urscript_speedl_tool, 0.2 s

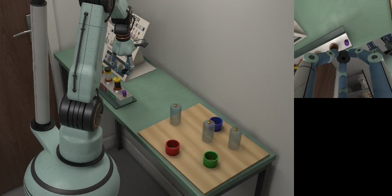R -103 975 1537, 1 100 -1, -38 -1 -92, 23, tips 0 -18 146, 18 10 146, -17 10 146. Base. Camera 1991, -1 59 81, 100 1 0

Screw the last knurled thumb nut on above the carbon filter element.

speedl(in_tool([-0.163, -0.046, 0.016, 0.00, 0.00, -0.43]), a=5)
rq_move(241)
set_thumb([0.000, 0.000, 0.000])
set_index([0.000, 0.000, 0.000])
set_middle([0.000, 0.000, 0.000])
set_base([0.000, 0.000, 0.00])
